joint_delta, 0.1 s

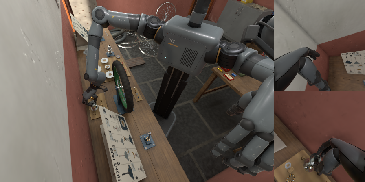R joints 80 80 -121 97 -144 29 -81, 520 -408 117, 1 0 -100, 93 -36 0, 33, tips 15 23 123, 26 71 125, 6 73 125, -13 42 57. L joints 78 76 -34 111 82 -98 50, 562 232 641, 0 0 -100, -100 0 0, 96, tips 17 13 122, 29 -106 123, 6 -107 125, -18 -107 121. Torso joints 805. Base. Camera 757 111 892, -53 -32 -79, -56 83 5

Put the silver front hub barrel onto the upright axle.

R564562479553569504405485t503520495i499490497m500489496r500500499 L500501501501501500500500 B500500500
